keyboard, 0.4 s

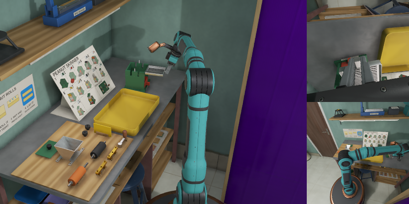R 109 982 1891, -33 94 7, -21 -1 -98, 13. Base. Camera 1146, 1 54 84, 100 -2 0

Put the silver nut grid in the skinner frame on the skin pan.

> d4 f27 w29 x13
